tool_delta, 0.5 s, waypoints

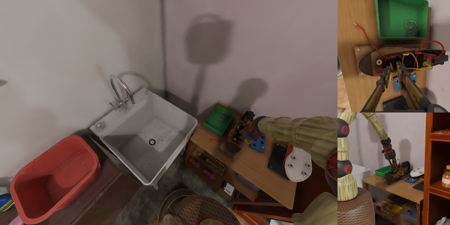R 477 724 338, 22 94 26, 59 -34 73, 20. Base. Head 39 54. Camera 841, 0 81 59, 100 0 0

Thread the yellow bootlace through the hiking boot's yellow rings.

R500502514500500500500 B500500500 E500500
